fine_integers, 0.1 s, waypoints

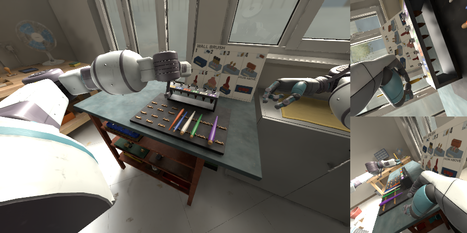R 817 76 122, -86 14 -49, 16 99 0, 13, tips 22 34 153, 23 81 155, 8 55 93. L 670 518 173, 31 89 -33, -94 34 2, 0, tips 24 -44 133, 28 -69 136, 9 -55 81. Camera 239 61 389, 53 55 -64, 72 -69 0
81687,7620,12243,-1626,-20839,-1012,1322,2164,3437,15290,2332,8140,15470,846,5458,9335,67049,51840,17254,-11332,16442,8362,0,2442,-4448,13313,2752,-6907,13564,872,-5541,8079

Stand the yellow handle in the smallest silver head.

81743,7644,12294,-1687,-20895,-970,1293,2168,3436,15292,2332,8103,15436,841,5463,9334,67070,51830,17056,-11331,16440,8366,17,2510,-4782,13180,2746,-6603,13405,873,-5362,8173
